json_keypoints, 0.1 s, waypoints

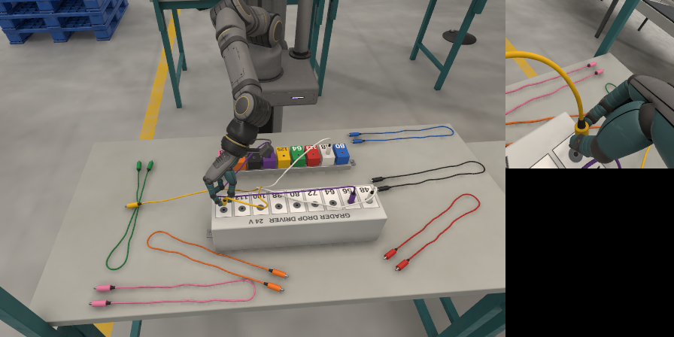R 669 -144 151, 28 11 -95, 34 -94 -1, 3, tips 13 28 104, 13 50 105, 6 38 53. Base. Camera 1148 -104 748, -69 4 -72, 7 100 -1
{"arm": {"points": [635.1, -157.4, 265.1, 665.3, -133.4, 151.0, 673.2, -154.9, 150.8], "thumb": [12.8, 28.3, 104.1], "index": [13.2, 49.6, 105.4], "middle": [5.5, 38.0, 52.7]}, "base": [0.0, 0.0, 0.000]}

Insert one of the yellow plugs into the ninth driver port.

{"arm": {"points": [636.8, -158.5, 253.2, 667.4, -135.7, 139.0, 674.4, -154.7, 138.9], "thumb": [13.4, 38.2, 101.1], "index": [15.3, 39.1, 101.1], "middle": [5.5, 38.1, 52.6]}, "base": [-0.2, -0.6, 0.000]}
